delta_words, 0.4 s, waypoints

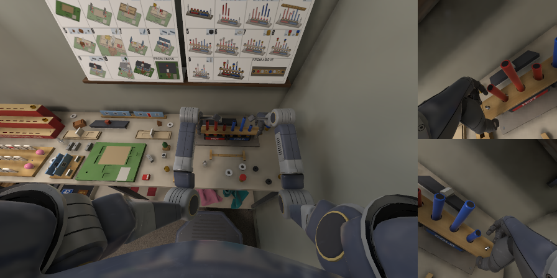R 260 592 465, 0 100 -1, 4 1 100, 36, tips 15 11 124, 15 81 126, 6 44 74, -10 40 66, -22 39 59. L -50 592 472, 1 100 0, -2 0 -100, 39, tips 15 -9 124, 15 -84 126, 6 -43 74, -10 -40 66, -21 -40 59. Base. Camera 700, 0 83 56, 100 0 0

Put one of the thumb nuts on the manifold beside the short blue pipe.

R right 7 up 33 near 45 cw 1 close 8t500503500i500496500m500499500r500500500l500500500 L left 35 up 26 near 4 tipaway 0 open 1t500500500m500500499r500500500l500500501 B500500500
